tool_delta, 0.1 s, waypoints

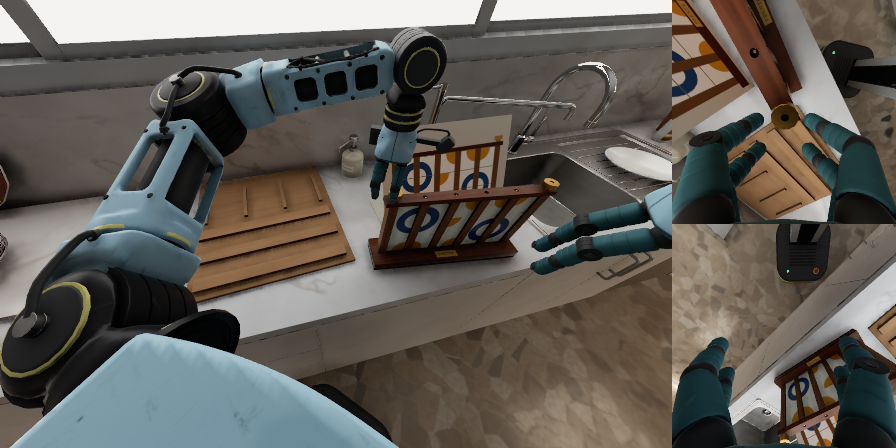R 305 228 117, 0 100 0, -85 0 52, 112, tips 19 -66 131, 19 66 131, -19 66 131, -19 -66 131. L 108 308 374, 0 100 0, -35 0 -94, 41, tips 19 28 131, 19 -29 131, -19 -28 131, -19 29 131. Base. Head 32 49. Camera 1481, 0 75 66, 100 0 0

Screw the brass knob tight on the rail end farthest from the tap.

R500500500500500500500i500500500m500500500 L504511500500501424501t500500500i500499500m500501500r500499500 B500500500 E498500
